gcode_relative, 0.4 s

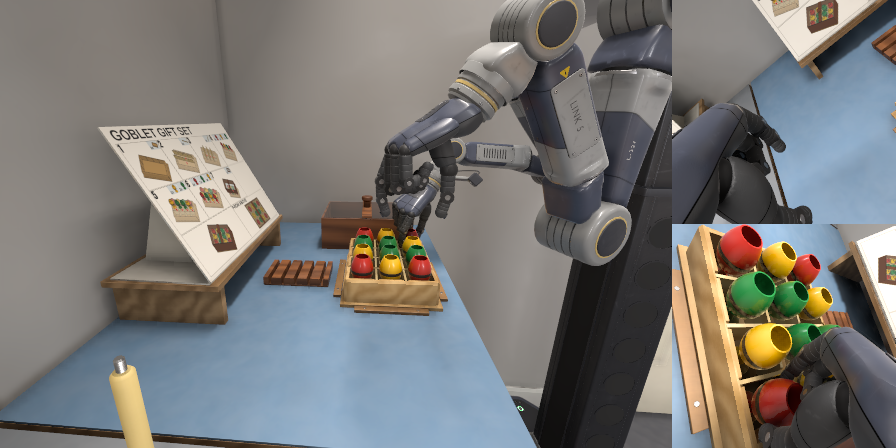R 330 -79 73, 10 -11 -99, 71 71 -1, 28, tips 14 16 125, 15 73 126, 6 44 67, -10 42 59, -22 41 53. L 378 283 250, 0 0 -100, -100 0 0, 39, tips 15 -10 125, 15 -83 125, 7 -44 74, -10 -40 66, -21 -39 60. Base. Camera 440 719 364, 9 -95 -30, -100 -9 -1

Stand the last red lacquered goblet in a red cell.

T1 G91 G1 X-0.2 Y0.5 Z14.2 A0.0 B0.0 C0.0 S35.9
T1 M100 (thumb) -0.1 -6.3 0.1
T1 M100 (index) -0.1 8.1 0.1
T1 M100 (middle) 0.0 -0.5 1.7
T1 M100 (ring) 0.0 -0.8 1.6
T1 M100 (little) 0.1 -0.5 0.0
